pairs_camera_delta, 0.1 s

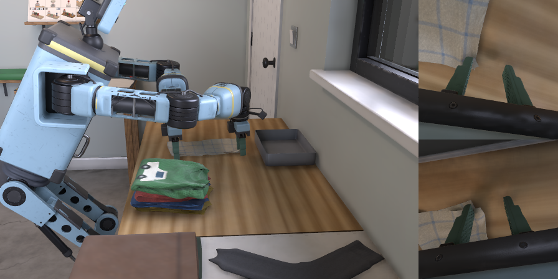R 120 36 1514, 8 91 40, 15 39 -91, 46. L -121 50 1479, 4 91 41, 15 40 -90, 46. Base. Camera 602, 0 -93 -36

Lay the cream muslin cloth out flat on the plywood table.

R: position x=+0 y=+2 z=-9 | L: position x=+2 y=+0 z=-8 rotation rx=-0.1 ry=+0.0 rz=-0.1 | base forward=+0 left=+0 turn_left=+0.0
